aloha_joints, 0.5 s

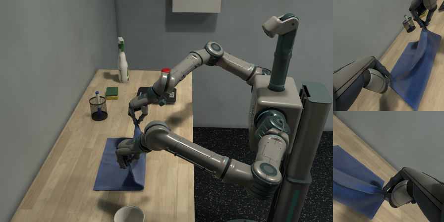R joints 117 5 74 77 -81 -75 90, 616 126 117, 13 2 -99, 98 16 13, 0, tips 15 39 122, 24 52 120, 6 51 122, -8 28 64, -17 31 56. L joints 112 83 82 97 79 70 154, 572 388 116, 13 -4 -99, -94 32 -13, 0, tips 18 -53 117, 20 -61 122, 5 -51 123, -12 -48 119, -27 -50 106. Torso joints 745. Camera 280 1211 874, 16 -83 -53, -98 -18 0
[1.962, 1.456, 1.436, 1.685, 1.383, 1.223, 2.696, 0.00, 0.018, -0.053, 0.117, 0.020, -0.061, 0.122, 0.005, -0.051, 0.123, -0.012, -0.048, 0.119, -0.027, -0.050, 0.106, 2.042, 0.093, 1.292, 1.343, -1.416, -1.305, 1.570, 0.00, 0.015, 0.039, 0.122, 0.024, 0.052, 0.120, 0.006, 0.051, 0.122, -0.008, 0.028, 0.064, -0.017, 0.031, 0.056, 0.745]

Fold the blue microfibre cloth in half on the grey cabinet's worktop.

[1.843, 1.298, 1.408, 1.448, 1.537, 1.020, 2.622, 0.00, 0.021, -0.075, 0.103, 0.020, -0.036, 0.113, 0.004, -0.041, 0.118, -0.012, -0.049, 0.119, -0.027, -0.051, 0.106, 1.881, -0.042, 1.285, 1.013, -1.525, -1.148, 1.361, 0.00, 0.021, 0.075, 0.100, 0.019, 0.034, 0.111, 0.004, 0.035, 0.112, -0.008, 0.028, 0.064, -0.016, 0.031, 0.057, 0.745]
